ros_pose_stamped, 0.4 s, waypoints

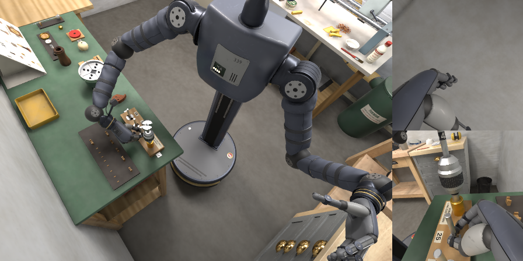R 375 -221 40, -63 32 -70, 45 89 1, 1, tips 18 35 125, 17 56 125, 6 45 63, -10 43 56, -22 42 51. L 442 419 512, 53 -84 4, -82 -53 -23, 96, tips 15 12 123, 21 -106 124, 4 -106 125, -13 -107 122, -28 -104 102. Base. Camera 657 160 962, -44 -18 -88, -56 82 12
right_pose: {position: {x: 0.3749, y: -0.2208, z: 0.0403}, orientation: {x: -0.211, y: -0.898, z: -0.091, w: 0.374}}
right_gripper: {position: 0.0008}
right_thumb: {thumb_x: 0.0176, thumb_y: 0.0347, thumb_z: 0.1249}
right_index: {index_x: 0.0166, index_y: 0.0560, index_z: 0.1255}
right_middle: {middle_x: 0.0063, middle_y: 0.0449, middle_z: 0.0630}
right_ring: {ring_x: -0.0103, ring_y: 0.0432, ring_z: 0.0560}
right_little: {little_x: -0.0219, little_y: 0.0415, little_z: 0.0506}
left_pose: {position: {x: 0.4421, y: 0.4185, z: 0.5122}, orientation: {x: 0.563, y: -0.403, z: 0.668, w: 0.271}}
left_gripper: {position: 0.0960}
left_thumb: {thumb_x: 0.0150, thumb_y: 0.0120, thumb_z: 0.1231}
left_index: {index_x: 0.0211, index_y: -0.1056, index_z: 0.1242}
left_middle: {middle_x: 0.0040, middle_y: -0.1062, middle_z: 0.1253}
left_ring: {ring_x: -0.0126, ring_y: -0.1069, ring_z: 0.1215}
left_little: {little_x: -0.0281, little_y: -0.1044, little_z: 0.1022}
base: {forward: 0.0000, left: 0.0000, turn_left: 0.000}

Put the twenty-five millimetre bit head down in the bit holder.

right_pose: {position: {x: 0.3832, y: -0.2273, z: 0.0600}, orientation: {x: -0.214, y: -0.898, z: -0.088, w: 0.374}}
right_gripper: {position: 0.0112}
right_thumb: {thumb_x: 0.0166, thumb_y: 0.0267, thumb_z: 0.1249}
right_index: {index_x: 0.0155, index_y: 0.0666, index_z: 0.1257}
right_middle: {middle_x: 0.0063, middle_y: 0.0429, middle_z: 0.0660}
right_ring: {ring_x: -0.0103, ring_y: 0.0412, ring_z: 0.0590}
right_little: {little_x: -0.0219, little_y: 0.0405, little_z: 0.0536}
left_pose: {position: {x: 0.4428, y: 0.4179, z: 0.5120}, orientation: {x: 0.564, y: -0.403, z: 0.668, w: 0.271}}
base: {forward: 0.0000, left: 0.0000, turn_left: 0.001}
